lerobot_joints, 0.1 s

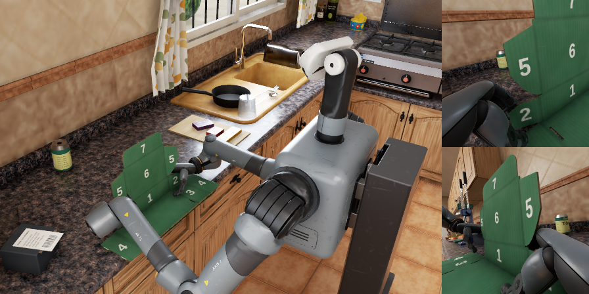R joints 23 14 5 69 92 -71 -36, 612 -114 927, -12 84 -53, 81 39 43, 52, tips 18 15 121, 27 83 124, 6 83 125, -16 83 121. L joints 18 20 -13 92 49 -56 7, 636 125 935, 1 -51 -86, -95 25 -17, 31, tips 17 -23 124, 26 -71 125, 6 -71 124, -15 -71 121. Torso joints 747. Base. Camera -200 928 1866, 43 -75 -50, -85 -52 4
{"right_j1.pos": 23.2, "right_j2.pos": 14.2, "right_j3.pos": 5.4, "right_j4.pos": 68.5, "right_j5.pos": 91.7, "right_j6.pos": -70.5, "right_j7.pos": -36.1, "right_grip.pos": 54, "right_thumb_x.pos": 17.8, "right_thumb_y.pos": 15.0, "right_thumb_z.pos": 121.0, "right_index_x.pos": 26.9, "right_index_y.pos": 83.4, "right_index_z.pos": 124.5, "right_middle_x.pos": 5.6, "right_middle_y.pos": 83.2, "right_middle_z.pos": 124.6, "right_ring_x.pos": -15.8, "right_ring_y.pos": 83.3, "right_ring_z.pos": 120.8, "left_j1.pos": 18.2, "left_j2.pos": 20.3, "left_j3.pos": -12.7, "left_j4.pos": 92.3, "left_j5.pos": 49.4, "left_j6.pos": -55.9, "left_j7.pos": 6.9, "left_grip.pos": 32, "left_thumb_x.pos": 16.9, "left_thumb_y.pos": -23.0, "left_thumb_z.pos": 123.7, "left_index_x.pos": 25.7, "left_index_y.pos": -70.7, "left_index_z.pos": 124.5, "left_middle_x.pos": 5.6, "left_middle_y.pos": -70.6, "left_middle_z.pos": 124.5, "left_ring_x.pos": -14.7, "left_ring_y.pos": -71.1, "left_ring_z.pos": 121.0, "t1.pos": 746.7, "forward.pos": 0.0, "left.pos": 0.0, "turn_left.pos": 0.0}

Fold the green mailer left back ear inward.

{"right_j1.pos": 23.1, "right_j2.pos": 13.5, "right_j3.pos": 5.7, "right_j4.pos": 66.2, "right_j5.pos": 92.1, "right_j6.pos": -70.6, "right_j7.pos": -39.0, "right_grip.pos": 70, "right_thumb_x.pos": 3.9, "right_thumb_y.pos": -1.1, "right_thumb_z.pos": 118.9, "right_index_x.pos": 26.8, "right_index_y.pos": 80.9, "right_index_z.pos": 124.3, "right_middle_x.pos": 5.6, "right_middle_y.pos": 83.0, "right_middle_z.pos": 124.6, "right_ring_x.pos": -15.5, "right_ring_y.pos": 83.5, "right_ring_z.pos": 120.8, "left_j1.pos": 14.0, "left_j2.pos": 17.4, "left_j3.pos": -13.0, "left_j4.pos": 97.2, "left_j5.pos": 37.8, "left_j6.pos": -55.0, "left_j7.pos": 18.3, "left_grip.pos": 32, "left_thumb_x.pos": 16.9, "left_thumb_y.pos": -22.8, "left_thumb_z.pos": 123.5, "left_index_x.pos": 25.7, "left_index_y.pos": -70.0, "left_index_z.pos": 124.6, "left_middle_x.pos": 5.6, "left_middle_y.pos": -70.5, "left_middle_z.pos": 124.4, "left_ring_x.pos": -15.2, "left_ring_y.pos": -71.0, "left_ring_z.pos": 121.1, "t1.pos": 745.8, "forward.pos": -0.1, "left.pos": 0.0, "turn_left.pos": 0.0}
